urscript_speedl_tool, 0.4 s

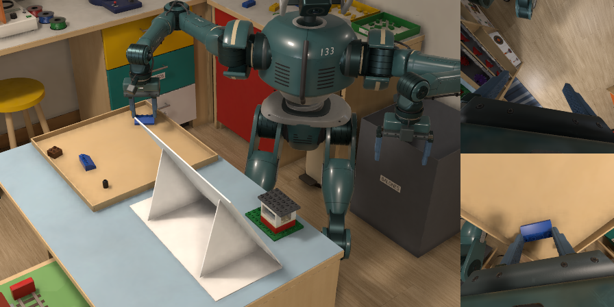R -281 1041 1797, 0 100 0, -100 0 -2, 56. L 445 948 1403, 0 100 0, 98 0 -18, 110. Base. Camera 1079, 0 55 83, 100 0 0

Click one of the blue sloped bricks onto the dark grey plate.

speedl(in_tool([0.085, -0.064, -0.138, -0.01, 0.01, -0.12]), a=5) # right
rq_move(148) # right
speedl(in_tool([0.000, 0.000, 0.000, 0.00, 0.00, 0.00]), a=5) # left
rq_move(0) # left
set_base([0.000, 0.000, 0.000])
